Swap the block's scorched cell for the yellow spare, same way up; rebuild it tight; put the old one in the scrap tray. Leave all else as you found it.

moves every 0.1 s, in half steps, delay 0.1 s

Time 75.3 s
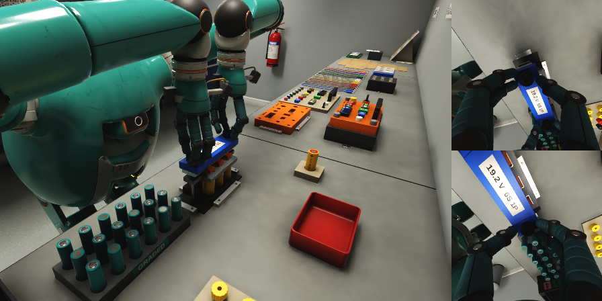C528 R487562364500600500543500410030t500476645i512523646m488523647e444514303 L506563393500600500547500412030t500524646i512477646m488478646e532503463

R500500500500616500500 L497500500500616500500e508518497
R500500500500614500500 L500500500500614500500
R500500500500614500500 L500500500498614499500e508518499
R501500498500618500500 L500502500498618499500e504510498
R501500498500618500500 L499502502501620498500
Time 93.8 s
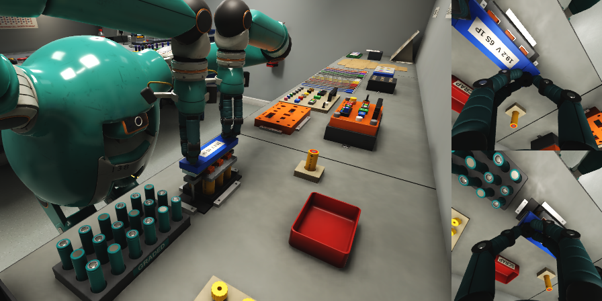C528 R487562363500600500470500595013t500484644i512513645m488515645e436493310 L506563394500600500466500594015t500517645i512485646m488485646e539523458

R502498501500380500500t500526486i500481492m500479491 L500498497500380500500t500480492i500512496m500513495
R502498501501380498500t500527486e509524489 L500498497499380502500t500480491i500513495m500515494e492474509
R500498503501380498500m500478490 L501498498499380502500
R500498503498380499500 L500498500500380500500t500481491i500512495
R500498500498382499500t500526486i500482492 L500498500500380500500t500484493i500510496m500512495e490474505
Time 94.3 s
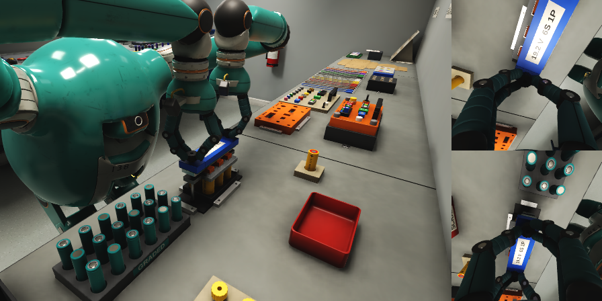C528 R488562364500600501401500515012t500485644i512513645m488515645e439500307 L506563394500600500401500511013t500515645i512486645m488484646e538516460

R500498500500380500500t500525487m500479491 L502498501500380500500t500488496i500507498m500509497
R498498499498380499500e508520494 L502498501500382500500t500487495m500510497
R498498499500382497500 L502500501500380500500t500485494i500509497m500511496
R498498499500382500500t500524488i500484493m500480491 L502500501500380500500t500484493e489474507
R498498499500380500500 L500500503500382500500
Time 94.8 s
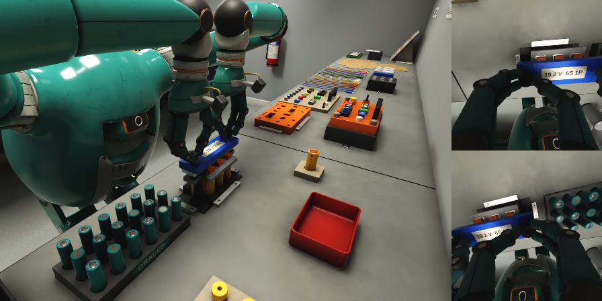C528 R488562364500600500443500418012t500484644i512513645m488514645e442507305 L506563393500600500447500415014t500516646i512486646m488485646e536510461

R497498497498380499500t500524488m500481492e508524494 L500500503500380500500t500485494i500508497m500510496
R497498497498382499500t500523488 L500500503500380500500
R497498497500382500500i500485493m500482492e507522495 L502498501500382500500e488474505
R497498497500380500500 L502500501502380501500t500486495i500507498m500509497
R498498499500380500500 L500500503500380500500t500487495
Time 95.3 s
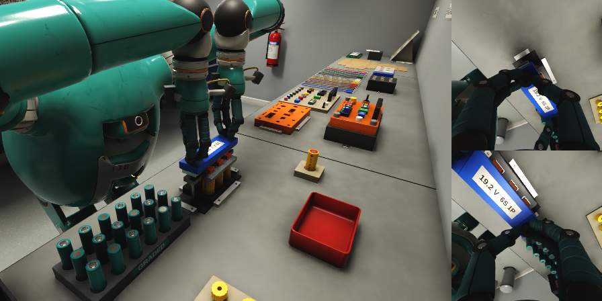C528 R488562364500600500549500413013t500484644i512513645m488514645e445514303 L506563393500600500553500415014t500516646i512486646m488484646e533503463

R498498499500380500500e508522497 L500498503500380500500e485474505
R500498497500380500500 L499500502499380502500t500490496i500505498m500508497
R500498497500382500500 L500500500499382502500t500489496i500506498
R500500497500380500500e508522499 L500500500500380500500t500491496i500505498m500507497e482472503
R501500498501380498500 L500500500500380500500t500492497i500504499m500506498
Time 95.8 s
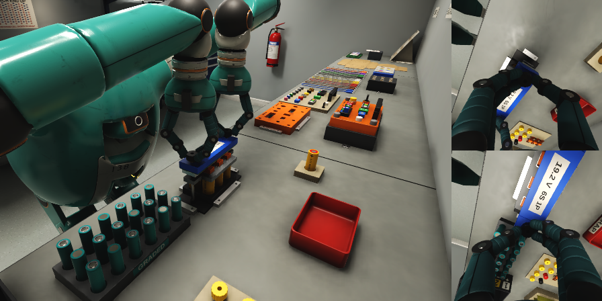C528 R487562364500600500600500507013t500484644i512513645m488514645e447521303 L506563394500600500599500511014t500516646i512485646m488484646e529497464

R501498498500390497500 L498500499500388500500
R501498498500432500500 L501500498500432500500t500490496i500505498m500507498
R501500498500474500500 L501500498500476500500t500488495i500507497m500509497
Lt500487495i500508497m500510497
L500500497498500499500t500486494i500509497m500511496
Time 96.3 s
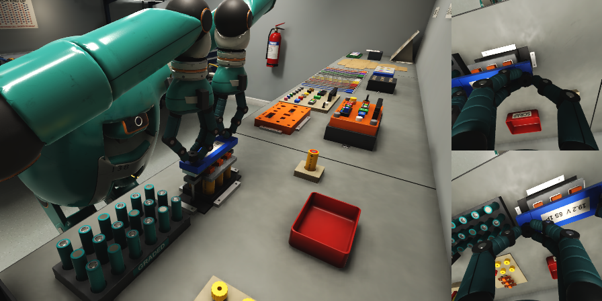C528 R487562364500600500575500566012t500484644i512513645m488514645e449526302 L506563394500600501573500569014t500516645i512485646m488484646e526492464

Lt500485494
hold
Rt500517492i500489495m500486494 Lt500489496i500506498m500508497
Rt500506498i500496499m500495499 L501500498500502500500t500496498i500502499m500503499
R502498501500504500500t500499500i500501500m500501500 L501498498500506500500t500501500i500499500m500499500
R502498501500516500500t500498500i500502500m500502500 L501498498500516500500t500502500i500498500m500498500
R500500500499532502500t500498500i500503500m500503500 L501500498500532500500t500503500i500497500m500497500
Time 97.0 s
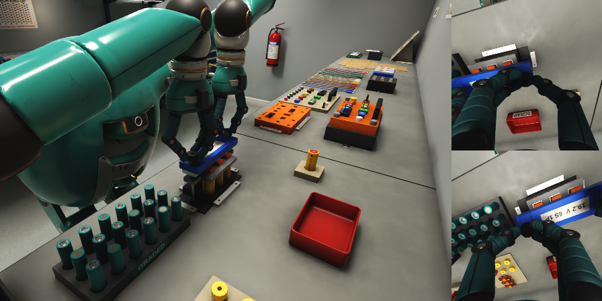C528 R487562364500600500576500565015t500482645i512514645m488515646e449526302 L506563394500600500573500568016t500517646i512484646m488484646e526492464

R500500500499566502500t500497500i500504500m500504500e493480499 L501500498500568500500t500504500i500496500m500496500e507510498
R500500500500600500500t500495500i500507500m500505500 L501500498500600500500t500506500i500493500m500494500
R500498500500616500500t500495500i500506501m500505500 L498498499500616500500m500496500
R500500500502620501500t500497500e486472498 L500500500501620498500i500497500
R502498501502620501500m500502501 L500500500501620498500
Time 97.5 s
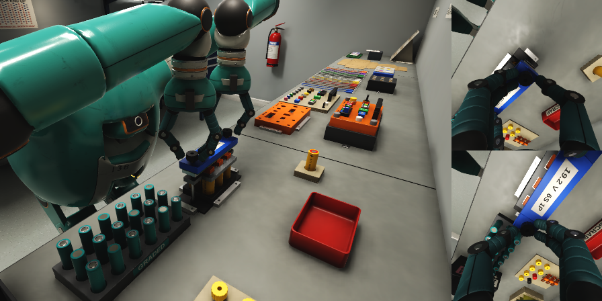C528 R487562364500600499600500500027t500477645i512521646m488521646e448521303 L506563394500600500600500505029t500523646i512478646m488478646e529496464

R499500502500618500500 L498500499500618500500e512522495
R499500502500618500500i500501500 L498502499500618500500
R500498500500618500500e489474504 L500500500500618500500
R501500498500618500500 L500500500501618498500e510520495
R502500501500620500500 L500500500501620498500
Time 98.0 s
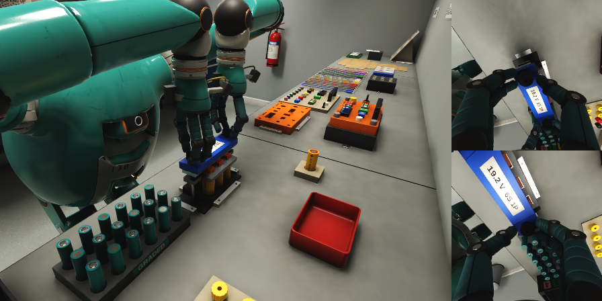C528 R487562364500600500544500410030t500476645i512523646m488523647e444514303 L506563394500600500548500412031t500525646i512477646m488477646e533503463

R502500501500620500500e490474505 L497500500500620500500
R501500498502618501500 L497500500500618500500
R500500500502618501500 L500500500500618500500e508520494
R500500500500618500500e488472508 L500502500501618498500
R500498500500620500500 L500500500500620500500
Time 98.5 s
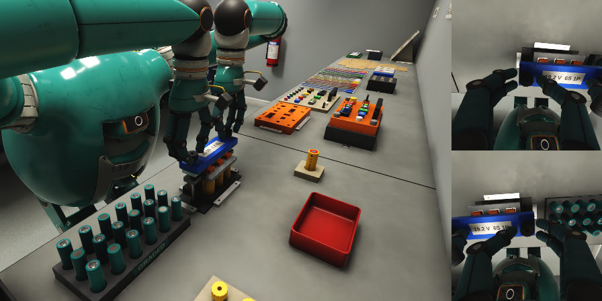C528 R488562364500600500438500421030t500476645i512523646m488523647e442507304 L506563394500600500442500419031t500525646i512477646m488477646e535509462

R500498500500618500500 L499500502500620500500
R501500498500620503500e489472509 L500500500500620500500e508522494
R501502498502620501500 L500500500500620500500
R500500500500618500500 L499500502500618500500
R498500499499620502500e490472512 L499502502500620500500e506522492
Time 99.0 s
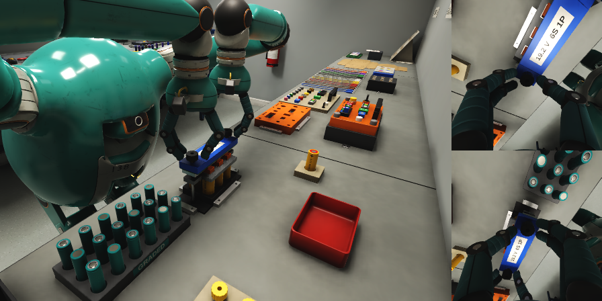C528 R488562364500600500402500521030t500476645i512523646m488523647e439500307 L506563394500600500401500517031t500525646i512477646m488477646e538516460

R500500500500618500500 L500500500498618499500
R499500502500618500500 L500500500498620499500
R497502500502618501500e489472517 L502502501501620498500e505522491
R500500500502616501500 L503500500501616498500
R500500500500594500500 L500500500500592500500
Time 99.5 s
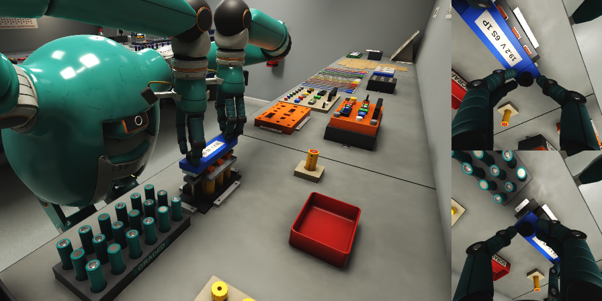C528 R488562364500600500476500597030t500476645i512523646m488523647e436493311 L506563394500600500472500596031t500525646i512477646m488477646e539522458

R500500500500566500500 L500502500500564500500
R500500500500534500500 L500500500500534500500
R500500500500510500500 L500500500500512500500
hold
hold
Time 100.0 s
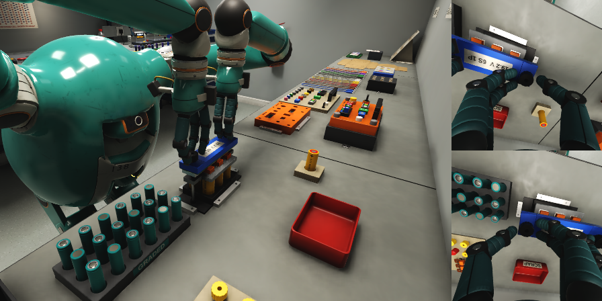C528 R488562364500600500528500596030t500476645i512523646m488523647e435489313 L506563394500600500524500597031t500525646i512477646m488477646e540526457

Rt500503500i500496500m500495499 L500500500500498500500t500495499i500503500m500504500
R500500500500498500500t500504500m500494499 Lt500494499i500509500m500505500
Ri500496500m500495500 L500500500500498500500t500495500i500504501
R500500500500496500500t500504500i500496500m500496500 L500500500500496500500t500496500i500504500m500505500
R500500500500492500500t500504500i500496500m500496500 L500500500500490500500t500499500i500504500m500505500
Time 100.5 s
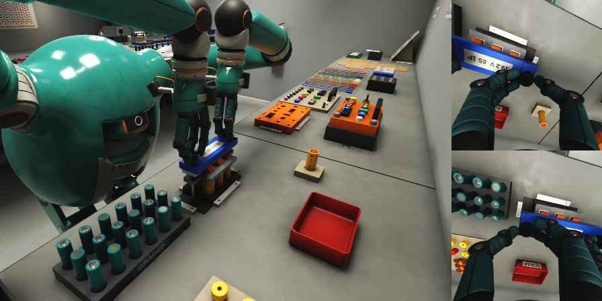C528 R488562364500600500527500596023t500479645i512520646m488518646e435489313 L506563394500600500523500597021t500520645i512482646m488481646e540526457

R501500498500484500500t500499500i500496500m500497500 L500500500500482500500t500492497i500507498m500506498
R501498498500462500500t500507497i500495498m500495498 L500500500500464500500t500481491i500515494m500513494e496488502
R500498500500438500500t500520491i500486494m500485494e504512493 L500500500500440500500t500477489i500516493m500515493
R500500500500412500500t500524489i500484493m500483492 L498498499500412500500t500477490i500517493m500516494
R499500502500392500500i500484493m500483493 L498498499500392500500t500476489i500518493m500516494e494472508
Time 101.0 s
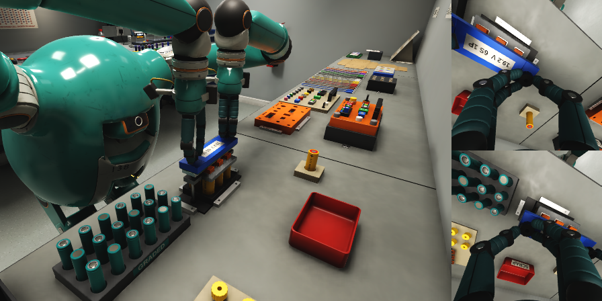C528 R488562364500600500499500600015t500483644i512515645m488514646e435491311 L506563394500600500495500600014t500517644i512486646m488486645e540524457

R499500502500384500500t500523490i500482493m500483493 L500498497500382500500t500481491i500514494m500513495
R499498502498380499500t500525488i500480492m500481492e510524488 L500498497499380502500t500479490i500516494m500514494
R500498500501380498500t500527486i500479491m500480491 L498498499499380502500t500478489i500517493m500516493
R500500500500382500500t500527485i500478490m500479490 L498498499500380500500t500476488i500519492m500517492
R500500500500382500500t500525487i500480491m500481491e509522492 L498498499500382500500t500477489m500517493e492472506
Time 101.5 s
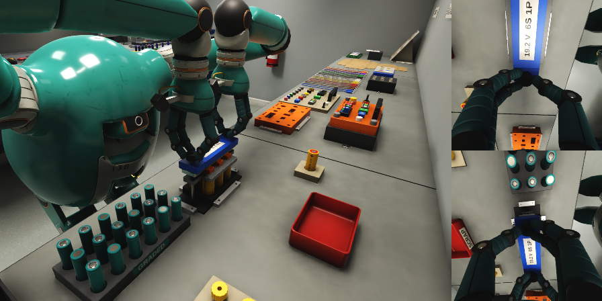C528 R488562364500600500411500546012t500484644i512514646m488513646e438499307 L506563394500600500409500542013t500516644i512485646m488486646e538517459

R500500500498380499500t500523489i500481492m500482492 L500498500500382500500i500518492m500516493
R500500500500380497500t500522489i500482492m500483492 L500498500500380500500t500480491i500516493m500514494
R500500500501380498500t500521490 L501498498499380502500t500485494i500512495m500510496e491474511
R500500500500382500500i500483493m500484493 L503498500499380502500
R500500500498382499500e510520495 L502498501500380500500t500485494
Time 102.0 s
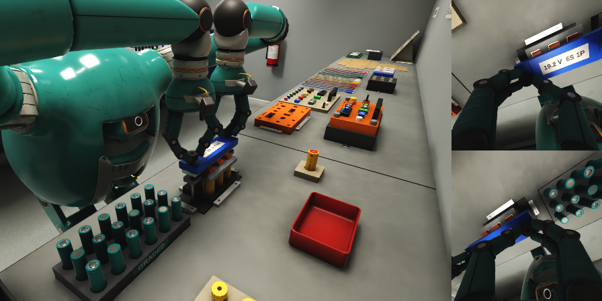C528 R488562364500600500420500440013t500484644i512514646m488513646e441506305 L506563393500600500422500437013t500516645i512485646m488486646e536511461

R501500498500382500500t500520490 L502500501500382500500t500484493
R500500500500382500500 L502500501500382500500t500482492i500513495m500511496
R500500500501382498500i500484493e508524494 L502500501500382500500t500480491i500515494m500513495e488476505
R501500498501380498500 L502500501500380500500t500479490
R501500498500380500500 L502498501500380500500e488474508
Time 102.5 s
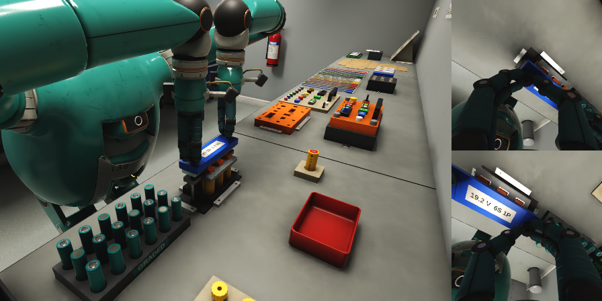C528 R487562364500600500518500402013t500484644i512514646m488513646e444512303 L506563393500600500522500402014t500517645i512486646m488486646e533504462

R503500500500380500500 L503498503499380502500
R502500501501382498500e508522497 L502500501499382502500t500480491e485474505
R500500500501382498500 L500500503500382500500
R500500500500380500500 L500498503500380500500
R502500501500380500500e512524502 L500498503500380500500t500483492i500513495m500511495e483474504
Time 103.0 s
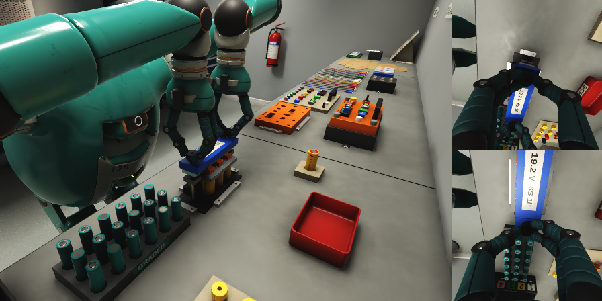C528 R487562364500600500596500473013t500484644i512514645m488513645e446519302 L506563393500600500597500477013t500516645i512486646m488486646e530498464

R500500500500380500500 L500500503499380502500t500481491i500515494m500513495
R500500500498388499500 L500500500499388502500
R500500500500432500500 L500498500500432500500
R499500502500474500500t500522490i500483493 L500498500500476500500t500483493i500513495m500511496
R499500502 L500500500500496500500t500487495i500510496m500508497
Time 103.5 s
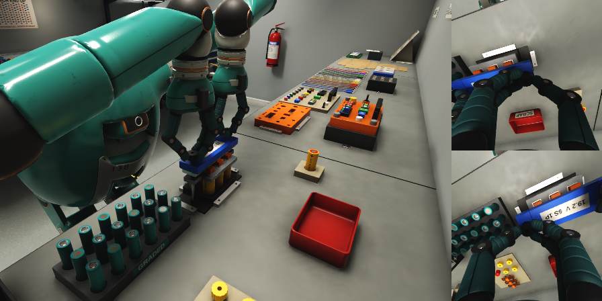C528 R488562364500600500577500564013t500484644i512514646m488513646e449526303 L506563394500600500574500568013t500516645i512486646m488486646e526492464

R499500502500500500500
hold
Rt500516493i500487495m500488495 Lt500490496i500508497m500506498
R500500500500502500500t500506498i500495499m500496499 L500498500500502500500t500497499i500503499m500502499
R500500500500504500500t500499500i500501500m500501500 L500498500500504500500t500501500i500499500m500499500
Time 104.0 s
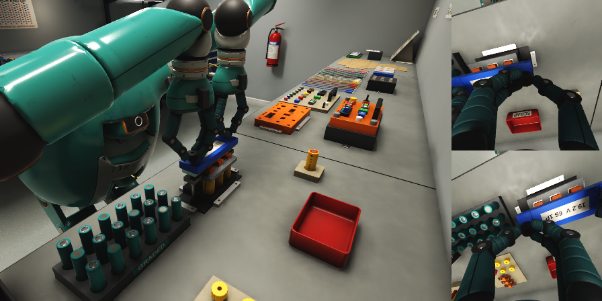C528 R488562364500600500576500566013t500484644i512514646m488513646e449526303 L506563394500600500573500569014t500517645i512485646m488486646e526492465

R500500500500516500500t500498500i500502500m500502500 L500500500500514500500t500502500i500498500m500498500e498496499
R500500500500532500500t500497500i500503500m500503500 L500500500500532500500t500503500i500497500m500497500
R500500500500568500500t500496500i500504500m500504500e487468500 L498498499500568500500t500504500i500496500m500496500e503504500
R500500500500600500500t500495500i500506500m500507500e479450500 L500500500500600500500t500505500i500495500m500494500
R499498502500614500500 L500500500501614498500
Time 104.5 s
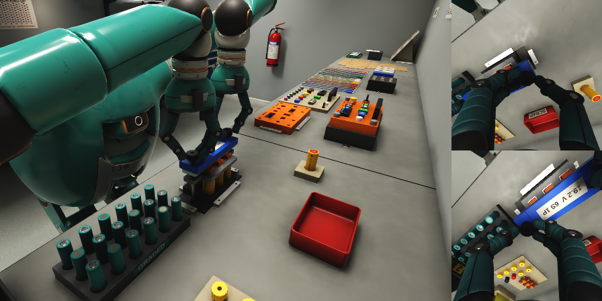C528 R488562364500600500595500532022t500479645i512518646m488517646e448522303 L506563394500600500593500537023t500521645i512481646m488482646e526493464

R500498500502620501500e487470502 L500500500501620498500t500502500i500497500m500496500
R502498501502618501500t500499501 L500500497500620500500
R502498501500620500500e489472504 L498500499500620500500
R500500500500620500500 L500500500500618500500
R500500500500618500500e488472505 L500498500500618500500
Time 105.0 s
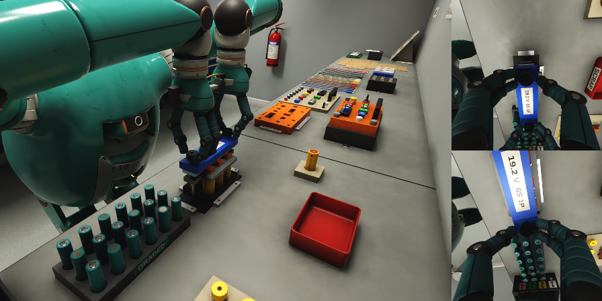C528 R488562364500600500570500429030t500476646i512523646m488523646e444513303 L506563394500600500574500432030t500524645i512477646m488477646e531500463

R502500501502618501500 L500500500501620498500
R500500500502618501500 L500502500501618498500
R500500500500616500500 L498500499500616500500e510520495
R500500500500616500500 L497500500500616500500
R500500500500616500500 L499500502500616500500
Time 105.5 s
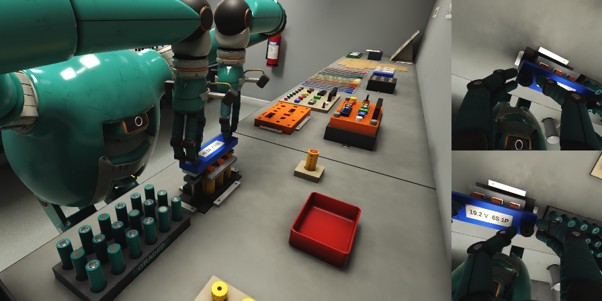C528 R488562364500600500469500405030t500476646i512523646m488523646e442507305 L506562393500600500473500404030t500524645i512477646m488477646e534507462

R501500498502618501500 L500502500500618500500e510522495
R501500498502618501500 L500500500500618500500
R500500500500620500500 L499500502500620500500
R500502500499620502500e491474513 L499502502501620498500e508522494
R500500500500618503500 L500502500501618498500
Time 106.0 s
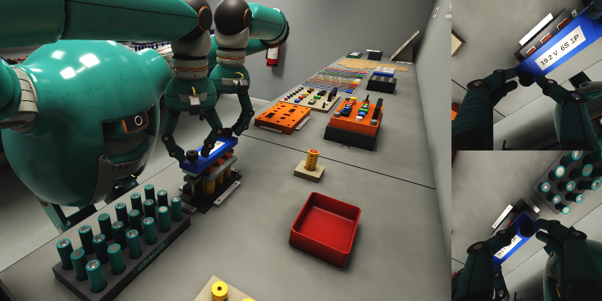C528 R488562364500600500401500486030t500476646i512523646m488523646e439501306 L506562394500600500402500482030t500524645i512477646m488477646e537513461

R500498500502618501500 L500500500500618500500
R500500500500616500500e488470514 L500500500500616500500e507522495
R500502500500596500500 L500500500500596500500
R500500500500568500500 L500500500500568500500
R498500499500536500500 L500502500500536500500
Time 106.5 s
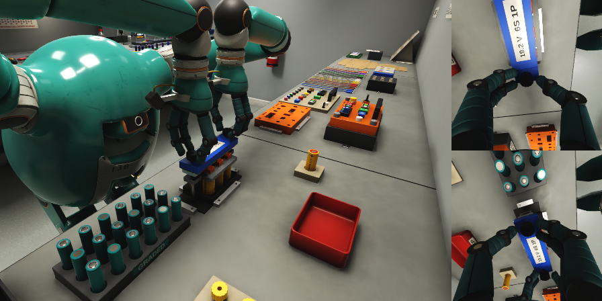C528 R488562364500600500435500576030t500476646i512523646m488523646e436494310 L506563394500600500431500572030t500524645i512477646m488477646e539519459

R500500500500512500500 L500500500500512500500
hold
L500500500500500500500
Rt500504500i500498501m500498501 Lt500497500i500503500m500502500
Rt500506500i500496501m500496501 Lt500495500i500504500m500504500
R500500500500498500500m500496500 L500500500500498500500i500504500
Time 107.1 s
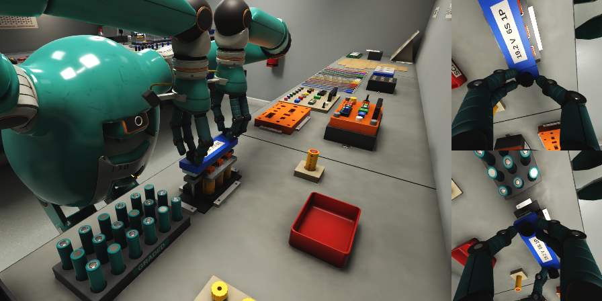C528 R488562364500600500443500582028t500477646i512522647m488522647e436493310 L506563394500600500439500579028t500523645i512478646m488478646e539520458

Rt500506500i500495500m500494500 Lt500495500i500504500m500504500
R500500500500496500500t500501500i500499500m500499500 L500500500500496500500t500495500i500504500m500504500
R500500500500492500500t500508497i500494498m500494498 L500500500500492500500t500501500i500504500m500504500
R500500500500484500500t500517492i500487495m500488495 L500500500500484500500t500501500i500503500m500504500
R500500500500464500500t500521490i500485494m500485494 L500500500500464500500t500493497i500504499m500503499
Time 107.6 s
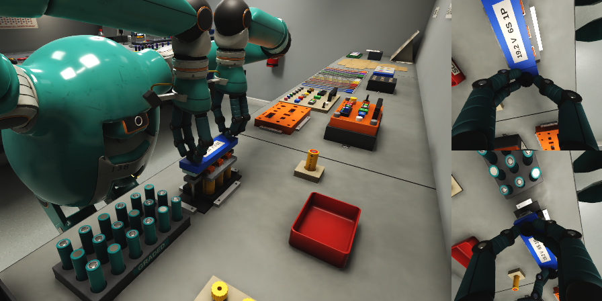C528 R488562364500600500439500579017t500483645i512516646m488516646e436494310 L506563394500600500435500576018t500519646i512484646m488483646e539520458

R500500500500442500500t500519491m500487495 L500500500500442500500t500481493i500511496m500510496e495482503
R499498502500416500500t500519491i500486494m500487495 L500500500500416500500t500473487i500518492m500517492
R499498502500394500500t500520490i500485494m500486494e508520491 L500498500500392500500t500474487i500518492m500518492
R500498500498382499500t500522489i500484493m500485494 L501498498500382500500t500476488m500518492e494476510
R498498499498382499500t500523488i500482492m500483493 L501498498500382500500t500478489m500517493
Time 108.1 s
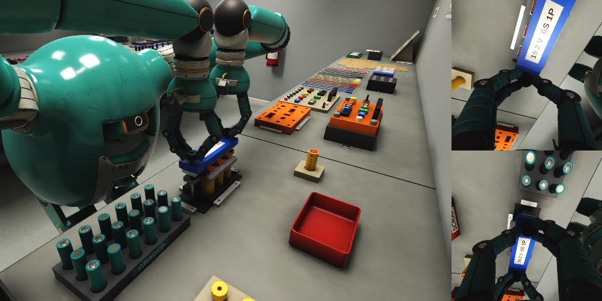C528 R488562364500600500402500517013t500485644i512515646m488515645e438498308 L506563394500600500401500513013t500516645i512486646m488485645e538516459

R498498499500382500500 L500498500500382500500t500479490i500517493m500516494
R498498499500382500500i500482493 L502498501500382500500i500516493m500515494e489472509
R498498499498380499500e509524492 L502498501500380500500
R498498499500380497500 L502498501500380500500t500480491
R500498497501380498500e506522492 L502498501500380500500i500515494m500514494
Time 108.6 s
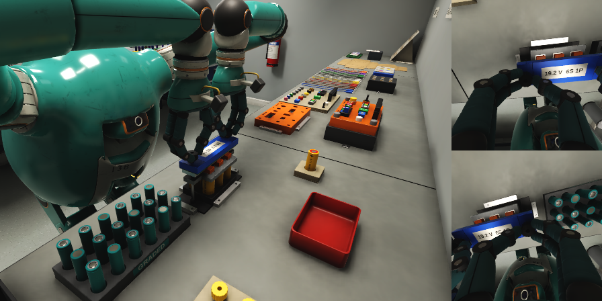C528 R488562364500600500442500419013t500484644i512515646m488514645e441505305 L506563393500600500445500417013t500516645i512486646m488485646e535509461

R500498497500382500500 L502500501500380500500t500481491i500514494
R500498497498382499500t500522489i500484493m500485494 L500500503500380500500
R501500498498380499500e508524494 L500500503500380500500t500481492m500513495e488474508
R501500498501382498500 L502500501500382500500
R501498498501380498500 L502498501500380500500
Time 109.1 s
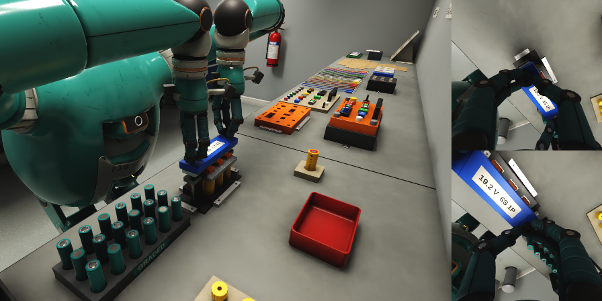C528 R487562364500600500547500412013t500484644i512515646m488514645e444512304 L506563393500600500551500414013t500516645i512486646m488485646e533503463

R501498498500380500500e510524498 L502498501499380502500i500513495e486474507
R503500500498382499500 L500500503499382502500
R503500500500380497500 L500500503500380500500
R503500500501380498500e510524498 L500500500500380500500t500483492i500513495m500512495e482472503
R503500500500382500500 L500500500500382500500t500483493
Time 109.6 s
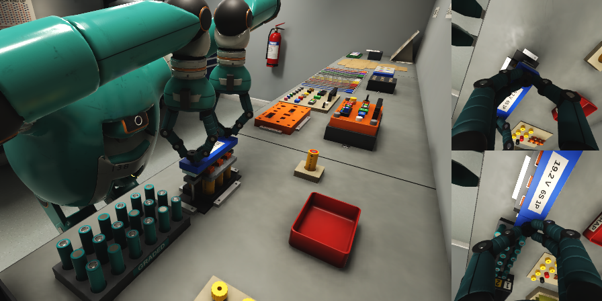C528 R487562364500600500600500505013t500485644i512515646m488514645e446519302 L506563394500600500600500509013t500516645i512486646m488485646e529497464

R502498501500386500500 L500498500500386500500t500484493i500512495
R502496501500426500500 L500496500500426500500m500512496
R502496501500470500500 L500494500500472500500
R502496501
hold
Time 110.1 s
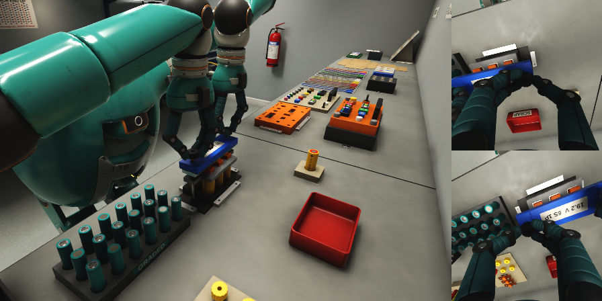C528 R488561364500600500575500566013t500485644i512515646m488514645e449524303 L506562394500600501573500569014t500516645i512486646m488485646e526492464

L500500500500500500500
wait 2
R501486498500504500500 L506486500500502500500
R506476492500512500500 L515476495500506500500
R523480480500532500500e492478501 L544480485500518500500t500485494m500511496
R537494466500554500500 L572494477500530500500
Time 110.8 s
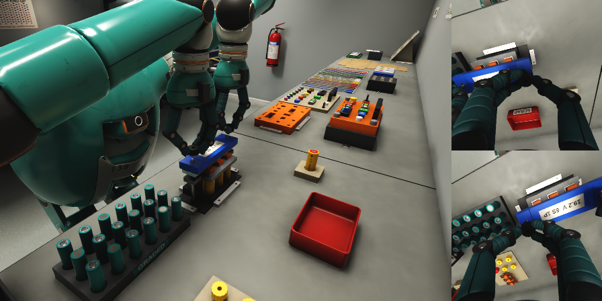C528 R488558363500600500578500563013t500485644i512515646m488514645e448522303 L508559393500600500574500567014t500516645i512486646m488485646e526492465

R551500449500576500500 L587504472500536500500
R559502440500590500500e487476500 L588512470500536500500e515524479
R554506446500582500500e490474502 L575528474498532499500i500511496
R545514457498570499500e500492503 L562546479500528497500
R540534463498560499500e506512500 L554576483501522498500
